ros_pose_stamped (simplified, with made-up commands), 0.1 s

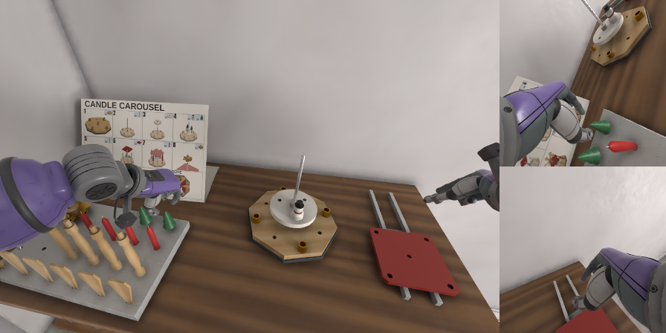R 598 -339 973, 44 39 -81, 66 -75 0, 22, tips 15 21 125, 15 73 126, 6 43 74, -10 40 66. L 527 278 912, 19 28 -94, -83 56 0, 19, tips 15 -23 125, 15 -70 125, 6 -43 75, -10 -40 66. Base. Head 9 36. Camera 177 13 1314, 80 12 -59, 15 -99 0
right_pose: {position: {x: 0.5984, y: -0.3392, z: 0.9731}, orientation: {x: -0.890, y: -0.336, z: -0.288, w: 0.108}}
right_gripper: {position: 0.0220}
right_thumb: {thumb_x: 0.0150, thumb_y: 0.0209, thumb_z: 0.1247}
right_index: {index_x: 0.0151, index_y: 0.0726, index_z: 0.1255}
right_middle: {middle_x: 0.0063, middle_y: 0.0430, middle_z: 0.0737}
right_ring: {ring_x: -0.0101, ring_y: 0.0404, ring_z: 0.0657}
left_pose: {position: {x: 0.5265, y: 0.2779, z: 0.9118}, orientation: {x: -0.460, y: 0.871, z: 0.080, w: 0.153}}
left_gripper: {position: 0.0188}
left_thumb: {thumb_x: 0.0151, thumb_y: -0.0230, thumb_z: 0.1246}
left_index: {index_x: 0.0154, index_y: -0.0702, index_z: 0.1252}
left_middle: {middle_x: 0.0062, middle_y: -0.0434, middle_z: 0.0746}
left_ring: {ring_x: -0.0104, ring_y: -0.0403, ring_z: 0.0661}
base: {forward: 0.0000, left: 0.0000, turn_left: 0.000}
head: {pan: 0.155, tilt: 0.633}

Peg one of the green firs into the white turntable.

right_pose: {position: {x: 0.5986, y: -0.3392, z: 0.9728}, orientation: {x: -0.890, y: -0.336, z: -0.288, w: 0.108}}
right_thumb: {thumb_x: 0.0151, thumb_y: 0.0209, thumb_z: 0.1247}
right_index: {index_x: 0.0148, index_y: 0.0728, index_z: 0.1253}
right_middle: {middle_x: 0.0062, middle_y: 0.0431, middle_z: 0.0739}
right_ring: {ring_x: -0.0104, ring_y: 0.0404, ring_z: 0.0661}
left_pose: {position: {x: 0.5270, y: 0.2784, z: 0.9079}, orientation: {x: -0.460, y: 0.871, z: 0.081, w: 0.153}}
left_gripper: {position: 0.0194}
left_thumb: {thumb_x: 0.0153, thumb_y: -0.0228, thumb_z: 0.1246}
left_index: {index_x: 0.0152, index_y: -0.0698, index_z: 0.1252}
left_middle: {middle_x: 0.0058, middle_y: -0.0435, middle_z: 0.0747}
left_ring: {ring_x: -0.0102, ring_y: -0.0403, ring_z: 0.0664}
base: {forward: -0.0002, left: -0.0001, turn_left: 0.000}
